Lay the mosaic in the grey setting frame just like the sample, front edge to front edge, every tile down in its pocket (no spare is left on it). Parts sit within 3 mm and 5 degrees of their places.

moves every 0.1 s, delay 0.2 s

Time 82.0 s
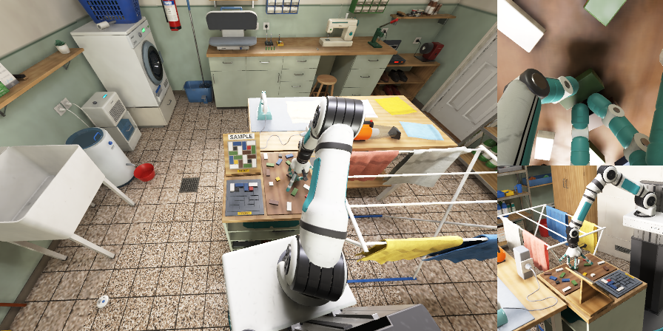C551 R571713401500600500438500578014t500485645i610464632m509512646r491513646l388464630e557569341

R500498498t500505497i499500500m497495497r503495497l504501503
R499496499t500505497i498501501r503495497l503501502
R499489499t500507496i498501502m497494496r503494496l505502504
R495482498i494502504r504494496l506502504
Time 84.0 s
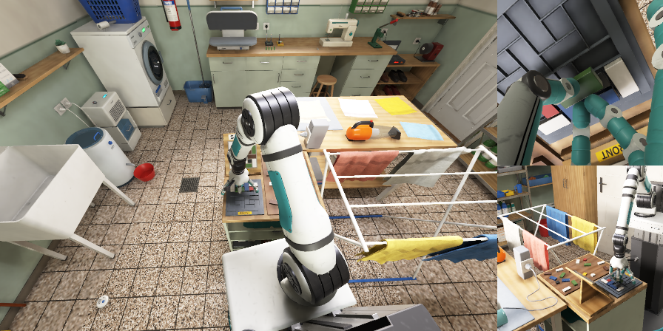C551 R488705377501600500494500600011t500486646i589471645m507511645r493511645l411471645e514557328

R497506498
hold
hold
hold
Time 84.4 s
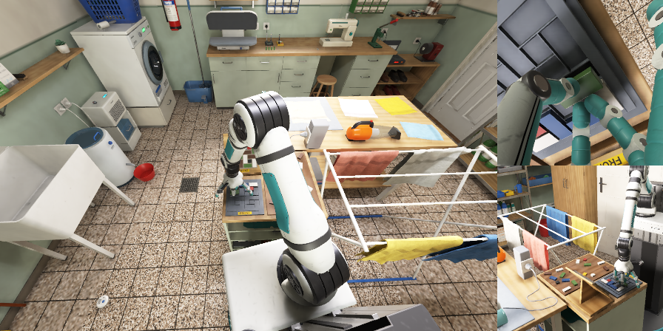C551 R483708376500600500497500600011t500486646i589471645m507511645r493511645l411471645e509559328

hold
hold
R502499500
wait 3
R501502499
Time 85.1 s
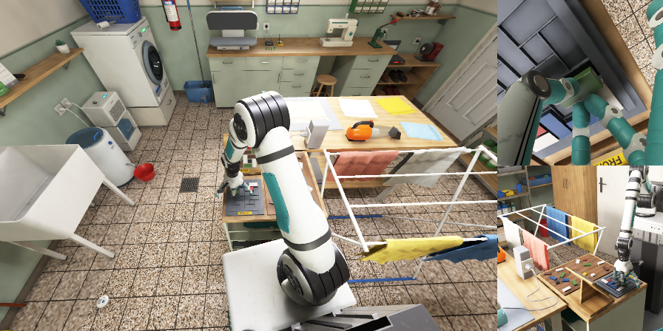C551 R483708376500600500496500600011t500485646i589471645m507511645r493511645l411471645e509559328

R501506499
R501508499
R501508500
R501504500
hold
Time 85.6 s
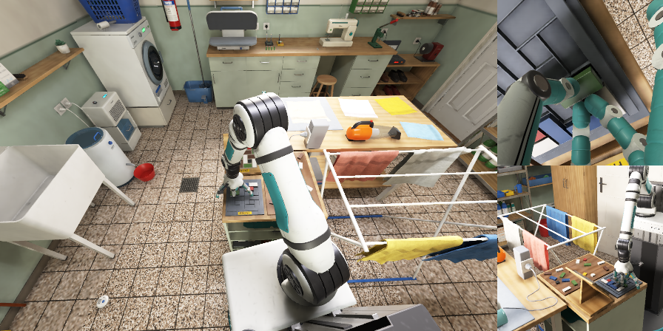C551 R483711376500600500496500600011t500485646i589471645m507511645r493511645l411471645e508561329

hold
R501500499t500511494i502499499m496493496r504493496l498499499
Rt500502497i511496494m501499499r499499499l489496494
Rt500493500i517495490m506507501r494507501l485495491
R502497499t500490501i513496492m508509502r492509502l481494486
